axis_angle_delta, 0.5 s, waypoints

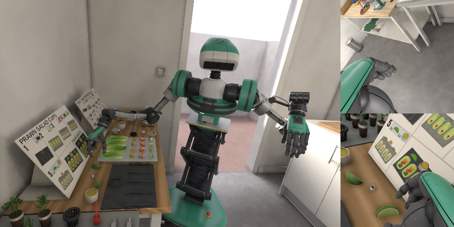R 559 -450 863, 15 35 -92, 91 -41 0, 31, tips 15 15 125, 15 78 126, 6 44 74, -10 40 65, -21 39 59. L 371 386 1064, 0 0 -100, -100 0 0, 96, tips 15 12 123, 21 -106 124, 4 -106 125, -13 -107 122, -28 -104 102. Base. Camera 1182 157 1397, -88 -33 -33, -38 92 10

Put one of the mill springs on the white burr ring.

right position: 8.6 4.1 -3.7; rotation: -0.29 -0.27 0.92 2.4; gripper: 3.1; thumb: 0.0 0.0 0.0; index: 0.0 0.0 0.0; middle: 0.0 0.0 0.0; ring: 0.0 0.0 0.0; little: 0.0 0.1 -0.1
left position: 0.0 0.0 0.0; rotation: -0.97 0.22 -0.07 0.1
base: 0.0 0.0 0.0
